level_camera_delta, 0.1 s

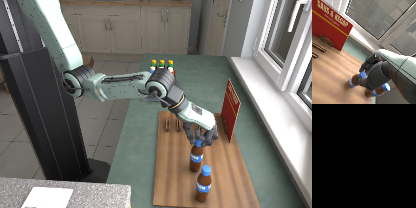R 152 532 576, 5 100 -1, 99 -6 -13, 16, tips 19 37 149, 31 73 150, 9 73 150, -14 49 74. Base. Camera 1467, 1 55 83, 100 -1 0

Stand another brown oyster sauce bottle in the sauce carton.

R500499501500500500485t503530489i497486495m499486494r500501497 B500500500
